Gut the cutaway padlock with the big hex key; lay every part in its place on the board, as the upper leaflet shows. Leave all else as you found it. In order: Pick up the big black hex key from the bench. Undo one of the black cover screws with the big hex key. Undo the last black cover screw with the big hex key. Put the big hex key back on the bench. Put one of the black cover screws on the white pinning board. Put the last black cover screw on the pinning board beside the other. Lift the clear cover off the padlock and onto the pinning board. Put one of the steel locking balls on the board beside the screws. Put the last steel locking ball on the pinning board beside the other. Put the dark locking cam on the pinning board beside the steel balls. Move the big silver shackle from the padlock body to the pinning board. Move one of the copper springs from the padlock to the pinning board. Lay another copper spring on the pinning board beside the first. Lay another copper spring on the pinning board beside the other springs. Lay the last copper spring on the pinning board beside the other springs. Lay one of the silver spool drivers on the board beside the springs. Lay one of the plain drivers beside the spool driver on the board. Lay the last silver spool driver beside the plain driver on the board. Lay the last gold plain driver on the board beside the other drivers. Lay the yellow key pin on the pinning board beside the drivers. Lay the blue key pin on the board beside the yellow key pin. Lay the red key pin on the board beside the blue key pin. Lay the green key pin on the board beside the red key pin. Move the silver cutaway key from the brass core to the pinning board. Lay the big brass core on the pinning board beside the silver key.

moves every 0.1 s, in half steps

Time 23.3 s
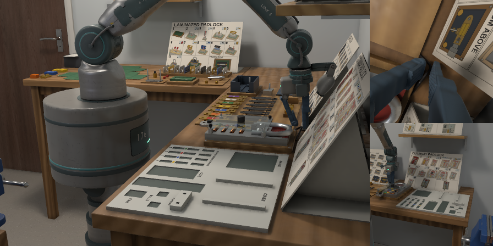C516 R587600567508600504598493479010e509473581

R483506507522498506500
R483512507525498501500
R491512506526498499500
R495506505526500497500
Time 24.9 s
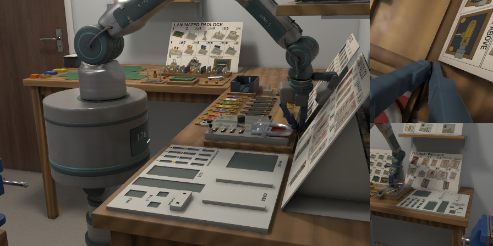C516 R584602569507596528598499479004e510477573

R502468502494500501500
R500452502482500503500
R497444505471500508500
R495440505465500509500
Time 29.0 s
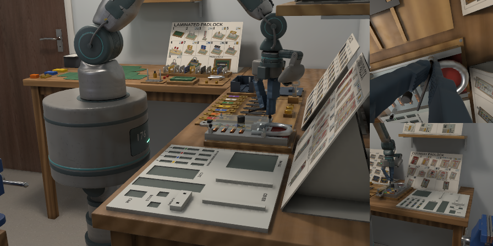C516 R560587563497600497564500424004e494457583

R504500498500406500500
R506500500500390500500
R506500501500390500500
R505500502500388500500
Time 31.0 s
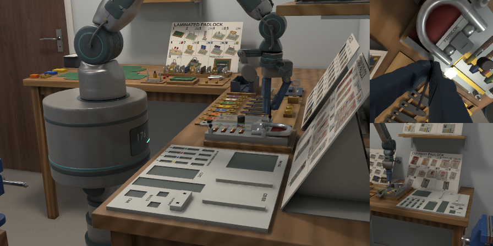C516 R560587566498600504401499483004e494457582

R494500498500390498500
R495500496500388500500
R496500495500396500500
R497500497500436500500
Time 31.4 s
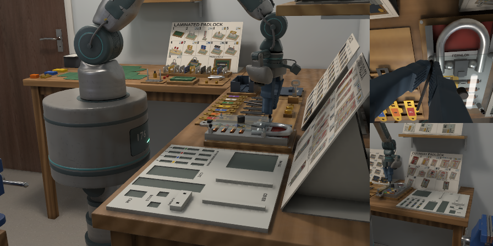C516 R559587565496600502441499419004e494457582

R497500500499476498500
R498496501
R498492501
R498488501
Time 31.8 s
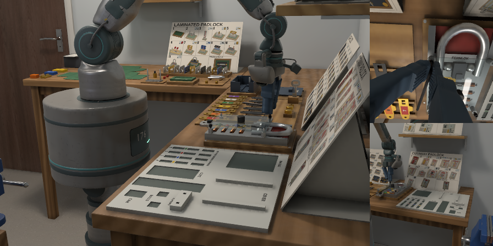C516 R559587565496600502445499417004e494457582

R498484501502508499500
R499488503502550499500
R501494504500594500500
R503498506501612501500
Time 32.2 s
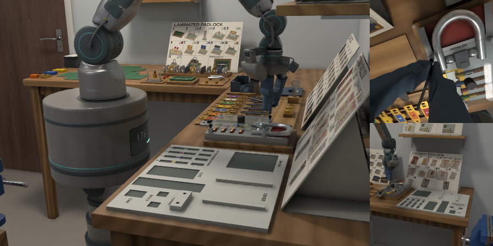C516 R560585566498600503413500451004e493456582

R504498505502614501500
R503496503500614500500
R504496503500616500500
R506496502500616500500
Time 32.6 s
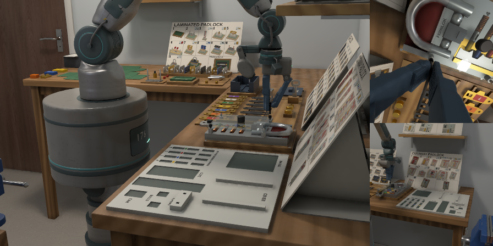C516 R561585567501600504407499536004e492455582

R506498499500616502500
R505498497500616500500
R505498496500614500500
R502496497500614500500
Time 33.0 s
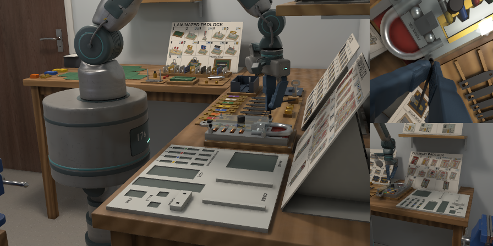C516 R563585566503600502468499595004e492455583

R501496494500616500500
R499498494500616500500
R498498494500616500500
R497498495500616500500
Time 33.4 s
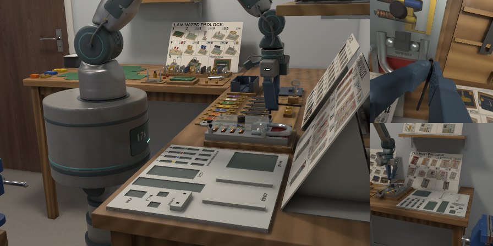C516 R563585565503600499553499585004e492455583

R497496493500616500500
R495498494500616500500
R494498495500616500500
R492498498500616500500
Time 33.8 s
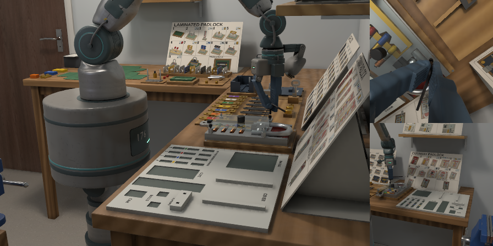C516 R562585563501600497599500513004e493455583

R490496498498616500500
R490498500498616500500
R490498502500616500500
R493498503501616502500
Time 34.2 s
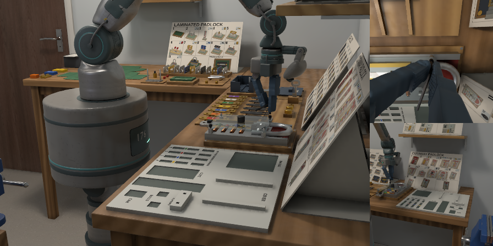C516 R561585563498600497573500432004e493456583

R492498503501608502500
R493502502500566500500
R496504500500524500500
R498508499
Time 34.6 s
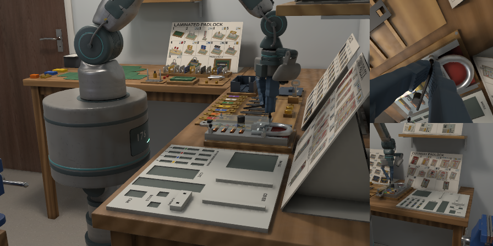C516 R560586564496600499540500408004e493456583

R500510500
R499506502
hold
hold
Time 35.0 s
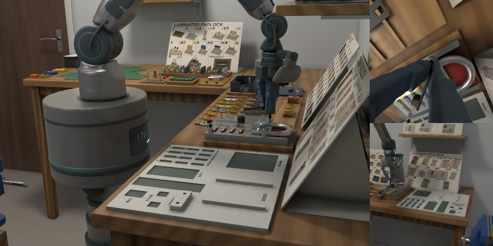C516 R560587564496600498540500408004e494457582

R501500498500452500500
R503500497501402498500
R504500498499384497500
R504500499499382499500
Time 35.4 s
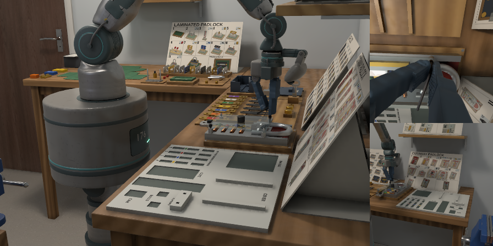C516 R561587563499600497589500454004e494457583

R506500501500382500500
R505500502500382500500
R505500503500382500500
R504500504500382500500
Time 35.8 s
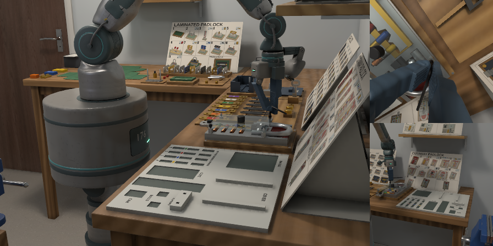C516 R562587564501600497592500539004e494456583

R503500505501382498500
R500500507501382498500
R499500507499382499500
R497500507500382500500
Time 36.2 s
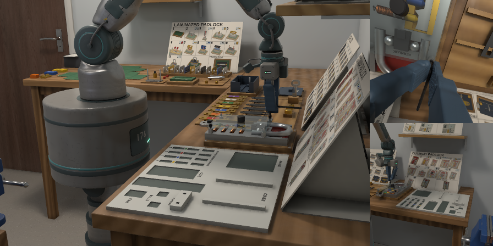C516 R563587565504600500528499596004e493456583

R496500506500382500500
R495500507500384500500
R494500506500384500500
R493500504500382500500
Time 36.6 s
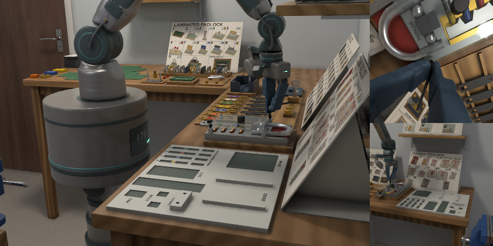C516 R562587566502600503444499583004e493456582

R492500502501382498500
R492500501498382499500
R492500499499384498500
R490500498500384500500
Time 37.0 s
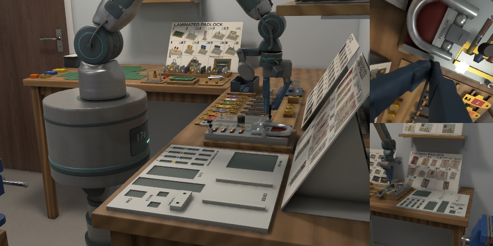C516 R561587567500600504400499510004e493456582

R491500496500382500500
R492500496498382500500
R493500494498382500500
R495500493500390500500
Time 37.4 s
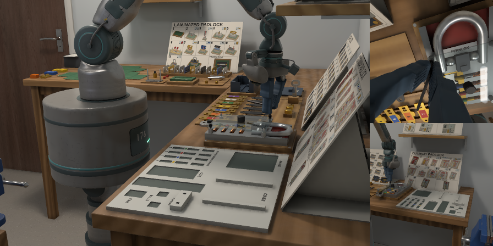C516 R559587566496600502429499429004e494457582

R497500495501432498500
hold
R499496498500496500500
R499492498
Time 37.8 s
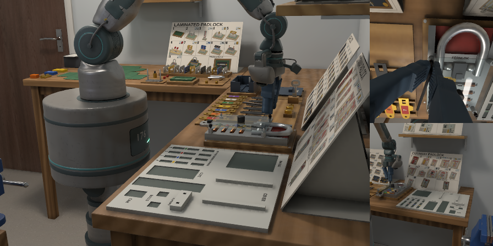C516 R559587565495600503445500417004e494457582

R497488499
R498484501499508498500
R499488503499548498500
R501494504500592500500
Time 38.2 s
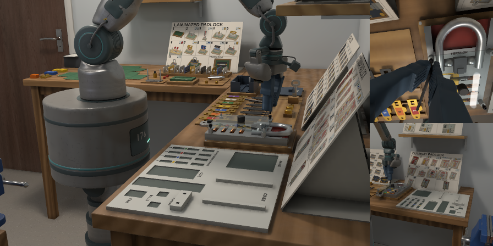C516 R560585566497600503426500433004e493456582

R503496506500612500500
R504498505500616500500
R503498503500616500500
R504496503502616500500
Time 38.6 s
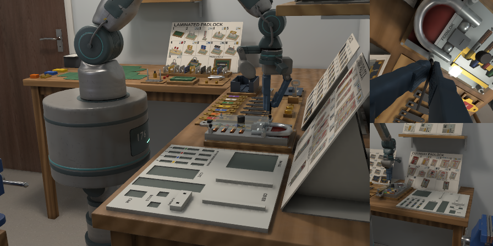C516 R561585566500600504401499515004e492455582

R506496502502616500500
R506498499500616500500
R505498497500614500500
R503496497500614500500
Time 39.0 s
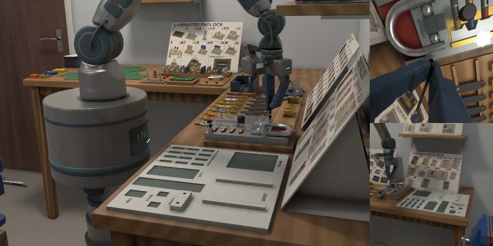C516 R562585566503600503448499585004e492455583

R502496497500616500500
R501498494500616500500
R499498494500616500500
R500498494500616500500
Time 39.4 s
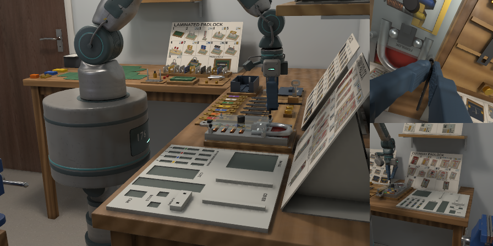C516 R563585565503600499533499594004e492455583

R499498494500616500500
R495498494500616500500
R492496493500616500500
R494496495500616500500
